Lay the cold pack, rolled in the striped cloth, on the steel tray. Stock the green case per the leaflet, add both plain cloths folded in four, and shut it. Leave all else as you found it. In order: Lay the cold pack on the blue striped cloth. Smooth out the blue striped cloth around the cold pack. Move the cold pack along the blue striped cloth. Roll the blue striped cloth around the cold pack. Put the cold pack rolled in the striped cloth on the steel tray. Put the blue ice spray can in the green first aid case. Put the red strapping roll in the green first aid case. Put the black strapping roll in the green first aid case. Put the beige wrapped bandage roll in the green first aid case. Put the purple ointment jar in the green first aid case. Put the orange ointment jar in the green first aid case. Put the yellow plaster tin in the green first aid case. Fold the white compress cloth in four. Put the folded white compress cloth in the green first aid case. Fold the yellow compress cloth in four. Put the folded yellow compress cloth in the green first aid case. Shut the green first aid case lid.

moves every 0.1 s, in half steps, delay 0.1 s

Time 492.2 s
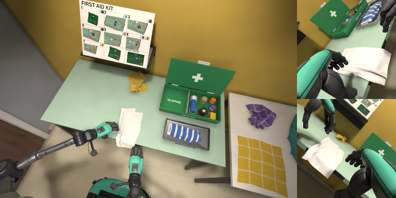C560 R491737286501586552502448586078t515500625i521593625m504594625r488594622l473591608e560701189 L453732317518597515425524439064t515493625i521414625m504413625r488413622l473411609e349694259

R507508496516498499500 L494502481503470495500
R505508496516496499500 L496502480508472493500
R503508495519496500500 L494504477514476491500
R501510496519496500500 L493506473520482489500
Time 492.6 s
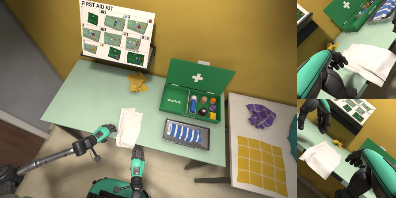C560 R492738285500578562500438578078t515500625i521593625m504594625r488594622l473591608e561701185 L452732314518596523441529425064t515493625i521414625m504413625r488413622l472411609e348699252

R499510496519494500500 L492508469523484486500e485520448
R499510498518494503500 L491510465525484486500
R499512498518494503500 L490512463525484487500
R497514497517496501500 L493514465525486487500
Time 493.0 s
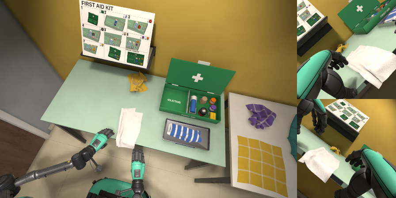C560 R492740285497570571498429570078t515500625i521593625m504594625r488594622l473591608e560701183 L450734308523589539453545424064t515493625i521414625m504413625r488413622l472411609e346702244

R497514497517496501500e495508504 L493514466525486487500
R496514499518494503500 L494516468525484486500
R498514501520494502500 L493518473525484486500
R497516499519494500500 L495520478525492487500
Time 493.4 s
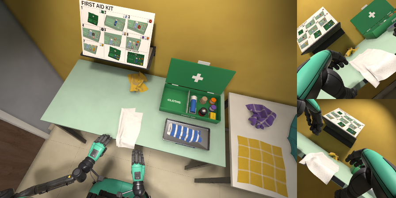C560 R491743284494560580496420560078t515500625i521593625m504594625r488594622l473591608e559702184 L449736302526578557466563430064t515493625i521414625m504413625r488413622l472411609e347709229

R497516499517496501500 L496522482527498487500
R496516499518496503500 L501526483527504487500
R497516499518494503500 L503530484527510487500
R500516500517494501500 L506532487527512487500
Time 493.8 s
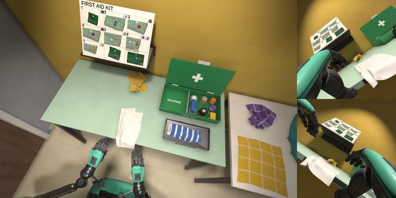C560 R490746284489547588495412547078t515500625i521593625m504594625r488594622l473591608e556706185 L448740298533561572476580444064t515493625i521414625m504413625r488413622l472411609e349712219

R500516500517494501500 L508532487527512487500
R498516501518494503500 L511532488527512487500
R498518501518494505500 L511530490527512485500
R501518502518494503500 L511528494525514486500
